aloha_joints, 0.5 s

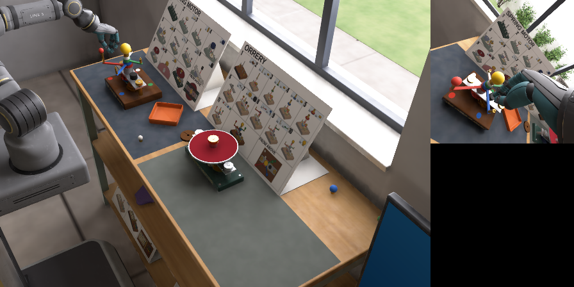R joints 68 -60 89 104 51 48 15, 415 310 192, 0 0 -100, 100 -4 0, 0, tips 13 35 104, 20 41 105, 4 41 105. Torso joints 524. Base. Camera -8 -1120 1043, 38 64 -66, 86 -51 0
[1.186, -1.041, 1.552, 1.823, 0.894, 0.830, 0.269, 0.00, 0.013, 0.035, 0.104, 0.020, 0.041, 0.105, 0.004, 0.041, 0.105, 0.524, 0.000, 0.000, 0.000]

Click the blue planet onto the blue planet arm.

[1.187, -1.041, 1.553, 1.823, 0.895, 0.829, 0.269, 0.00, 0.013, 0.038, 0.103, 0.019, 0.040, 0.105, 0.004, 0.040, 0.105, 0.524, 0.015, -0.134, 0.000]
